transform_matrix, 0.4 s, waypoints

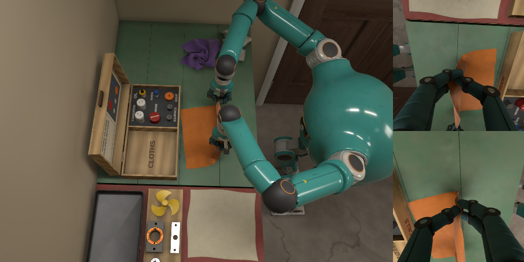R 485 -126 838, 1 0 -100, -100 0 -1, 0, tips 0 -5 141, 12 6 145, -12 5 144. L 481 99 883, 1 0 -100, 100 -1 1, 0, tips 0 2 142, 12 0 143, -12 -7 145. Base. Camera 614 646 2126, -3 -44 -90, -100 -2 4
right matrix: -0.001 -1.000 0.012 0.485 -1.000 0.001 0.001 -0.126 -0.001 -0.012 -1.000 0.838; gripper: 0.000; thumb: 0.000 -0.005 0.141; index: 0.012 0.006 0.145; middle: -0.012 0.005 0.144
left matrix: 0.007 1.000 0.006 0.481 1.000 -0.007 0.001 0.099 0.001 0.006 -1.000 0.883; gripper: 0.000; thumb: 0.000 0.002 0.142; index: 0.012 0.000 0.143; middle: -0.012 -0.007 0.145
base: 0.000 0.000 0.000

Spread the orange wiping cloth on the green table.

right matrix: -0.002 -1.000 0.011 0.457 -1.000 0.002 0.000 -0.129 0.000 -0.011 -1.000 0.813; thumb: 0.000 0.017 0.127; index: 0.012 -0.014 0.133; middle: -0.012 -0.014 0.133
left matrix: 0.007 1.000 0.007 0.452 1.000 -0.007 0.001 0.101 0.001 0.007 -1.000 0.857; thumb: 0.000 -0.021 0.125; index: 0.012 0.015 0.134; middle: -0.012 0.016 0.133
